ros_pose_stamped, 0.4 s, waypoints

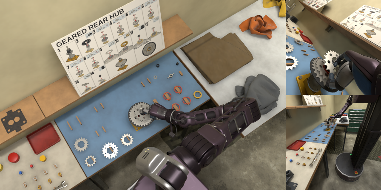R 365 -221 915, 49 22 -85, 78 34 53, 11, tips 14 22 91, 15 55 91, 5 38 52, -8 36 47, -18 35 42. Base. Camera 14 114 2256, 30 -26 -92, -67 -74 -1
pose: {position: {x: 0.3649, y: -0.2214, z: 0.9154}, orientation: {x: 0.525, y: 0.805, z: 0.233, w: 0.150}}
gripper: {position: 0.0113}
thumb: {thumb_x: 0.0142, thumb_y: 0.0221, thumb_z: 0.0906}
index: {index_x: 0.0145, index_y: 0.0546, index_z: 0.0915}
middle: {middle_x: 0.0054, middle_y: 0.0375, middle_z: 0.0523}
ring: {ring_x: -0.0084, ring_y: 0.0356, ring_z: 0.0471}
little: {little_x: -0.0183, little_y: 0.0348, little_z: 0.0424}
base: {forward: 0.0000, left: 0.0000, turn_left: 0.000}

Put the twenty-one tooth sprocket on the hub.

pose: {position: {x: 0.3651, y: -0.2212, z: 0.9121}, orientation: {x: 0.526, y: 0.805, z: 0.231, w: 0.149}}
gripper: {position: 0.0174}
thumb: {thumb_x: 0.0135, thumb_y: 0.0172, thumb_z: 0.0905}
index: {index_x: 0.0135, index_y: 0.0587, index_z: 0.0914}
middle: {middle_x: 0.0054, middle_y: 0.0376, middle_z: 0.0523}
ring: {ring_x: -0.0086, ring_y: 0.0350, ring_z: 0.0470}
little: {little_x: -0.0180, little_y: 0.0349, little_z: 0.0423}
base: {forward: 0.0000, left: 0.0001, turn_left: 0.000}
